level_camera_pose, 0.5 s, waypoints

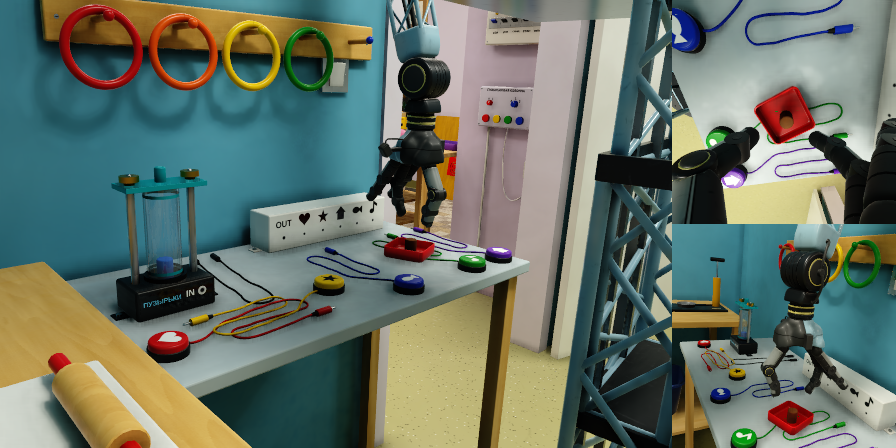R 176 269 1170, -1 100 3, -51 -3 86, 64, tips 0 -44 176, 30 122 160, 0 43 178, -30 122 159. Camera 370, 1 25 97, 100 -3 0
R544567543499600503449497586064t500500500i500500500m500500500r500500500

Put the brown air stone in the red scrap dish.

R549542532499600503449497586107t500476500i500504496m500522500r500503497
